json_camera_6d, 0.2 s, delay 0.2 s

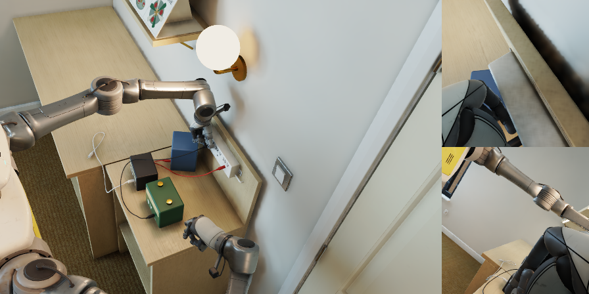R -107 280 1287, -51 33 80, -52 -85 3, 0, tips 22 48 87, 19 51 134, 6 47 80, -11 43 71. L -54 -1 1618, 22 89 40, 51 25 -83, 12, tips 16 -31 122, 18 -71 124, 7 -47 80, -11 -43 70. Base. Camera 2153, 13 -68 -73
{"right": {"position": [-0.107, 0.280, 1.287], "rotation": [-0.689, 0.399, -0.605, -0.520, -0.854, 0.029], "gripper": 0.000, "thumb": [0.022, 0.048, 0.087], "index": [0.019, 0.051, 0.134], "middle": [0.006, 0.047, 0.080], "ring": [-0.011, 0.043, 0.071]}, "left": {"position": [-0.054, -0.001, 1.618], "rotation": [0.835, -0.381, 0.397, 0.506, 0.247, -0.826], "gripper": 0.012, "thumb": [0.016, -0.031, 0.122], "index": [0.018, -0.071, 0.124], "middle": [0.007, -0.047, 0.080], "ring": [-0.011, -0.043, 0.070]}, "base": [0.000, 0.000, 0.000]}

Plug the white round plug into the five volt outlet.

{"right": {"position": [-0.106, 0.280, 1.287], "rotation": [-0.689, 0.399, -0.605, -0.520, -0.853, 0.029], "gripper": 0.000, "thumb": [0.022, 0.048, 0.087], "index": [0.018, 0.051, 0.135], "middle": [0.006, 0.047, 0.080], "ring": [-0.011, 0.043, 0.071]}, "left": {"position": [-0.054, -0.003, 1.617], "rotation": [0.835, -0.382, 0.397, 0.506, 0.247, -0.826], "gripper": 0.012, "thumb": [0.016, -0.031, 0.123], "index": [0.017, -0.071, 0.124], "middle": [0.006, -0.047, 0.080], "ring": [-0.011, -0.043, 0.071]}, "base": [0.000, 0.000, 0.000]}
